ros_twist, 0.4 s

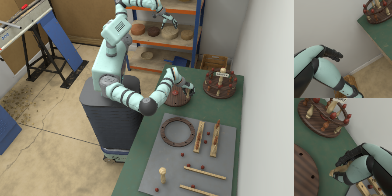R 536 -135 987, 0 0 -100, 100 0 0, 10, tips 13 27 104, 20 49 105, 5 51 105. L 401 369 1147, 0 0 -100, -100 0 0, 81, tips 13 10 103, 18 -89 104, 3 -90 105. Base. Camera 452 -1070 2014, -12 65 -75, 99 10 -8

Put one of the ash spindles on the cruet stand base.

right_twist: {linear: {x: -0.097, y: 0.207, z: -0.012}, angular: {x: -0.01, y: 0.01, z: 0.19}}
right_gripper: {position: 0.000}
right_thumb: {thumb_x: 0.000, thumb_y: 0.000, thumb_z: 0.000}
right_index: {index_x: 0.000, index_y: 0.000, index_z: 0.000}
right_middle: {middle_x: 0.000, middle_y: 0.000, middle_z: 0.000}
left_twist: {linear: {x: 0.000, y: 0.001, z: 0.000}, angular: {x: 0.00, y: 0.00, z: 0.00}}
left_gripper: {position: 0.081}
left_thumb: {thumb_x: 0.000, thumb_y: 0.000, thumb_z: 0.000}
left_index: {index_x: 0.000, index_y: 0.000, index_z: 0.000}
left_middle: {middle_x: 0.000, middle_y: 0.000, middle_z: 0.000}
cmd_vel: {linear: {x: 0.000, y: 0.000}, angular: {z: 0.000}}
